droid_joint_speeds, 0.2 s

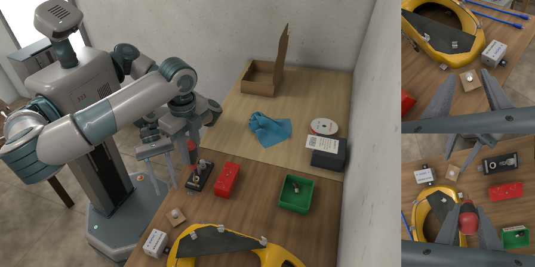R joints 114 23 -91 83 -69 100 -106, 631 -101 299, 0 0 -100, 21 98 0, 29. L joints 61 9 -67 129 -149 98 55, 530 -134 120, 58 -47 -67, -63 -77 0, 50. Torso joints 628. Base. Camera 978 -519 875, -43 60 -67, 85 52 -9

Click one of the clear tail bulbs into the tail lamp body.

[0.00, 0.00, 0.00, 0.00, 0.00, 0.00, 0.00, 0.85, -0.17, 0.03, -0.16, -0.24, -0.23, -0.32, -0.10, 0.64, 0.000, 0.000, 0.000, 0.00]
